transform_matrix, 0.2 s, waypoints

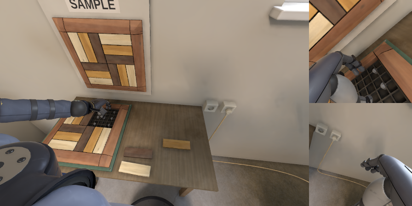R 381 -360 386, 0 0 -100, 100 0 0, 96, tips 15 -12 123, 21 106 124, 4 106 125, -13 107 122, -28 104 102. L 436 489 70, 14 3 -99, -96 -22 -14, 53, tips 15 -13 125, 24 -80 126, 6 -80 125, -10 -41 66, -21 -39 60. Base. Head 24 47. Camera 123 33 654, 62 28 -73, 41 -91 0
right matrix: 0.000 1.000 0.000 0.381 1.000 0.000 0.000 -0.360 0.000 0.000 -1.000 0.386; gripper: 0.096; thumb: 0.015 -0.012 0.123; index: 0.021 0.106 0.124; middle: 0.004 0.106 0.125; ring: -0.013 0.107 0.122; little: -0.028 0.104 0.102
left matrix: 0.227 -0.964 0.136 0.436 -0.974 -0.225 0.035 0.489 -0.003 -0.141 -0.990 0.070; gripper: 0.053; thumb: 0.015 -0.013 0.125; index: 0.024 -0.080 0.126; middle: 0.006 -0.080 0.125; ring: -0.010 -0.041 0.066; little: -0.021 -0.039 0.060
base: 0.000 0.000 0.000
head: 0.419 0.820

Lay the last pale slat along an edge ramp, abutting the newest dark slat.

right matrix: 0.000 1.000 0.000 0.381 1.000 0.000 -0.001 -0.361 -0.001 0.000 -1.000 0.386
left matrix: 0.067 -0.988 0.140 0.437 -0.998 -0.066 0.013 0.473 -0.003 -0.141 -0.990 0.070; thumb: 0.015 -0.012 0.124; ring: -0.010 -0.041 0.065
